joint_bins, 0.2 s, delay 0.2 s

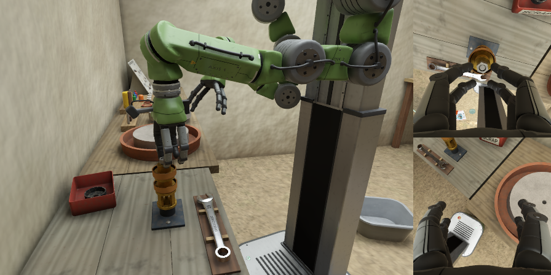R joints 32 -30 14 148 154 149 169, 329 -192 185, 46 35 -82, 50 -86 -9, 126, tips 18 -74 147, 18 74 147, -18 74 147, -18 -74 147. L joints -9 -4 85 23 132 131 -127, 540 124 160, 0 0 -100, 2 -100 0, 30, tips 19 22 147, 18 -24 146, -18 -19 146, -18 18 146. Torso joints 745. Base. Camera 670 680 425, -35 -87 -36, -93 37 -1

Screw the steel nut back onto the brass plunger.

128 128 128 128 128 128 128 255 128 128 128 128 128 128 128 128 128 128 128 128 125 134 114 142 121 138 200 56 128 128 128 128 128 128 128 127 128 128 128 128 128 128 128 128
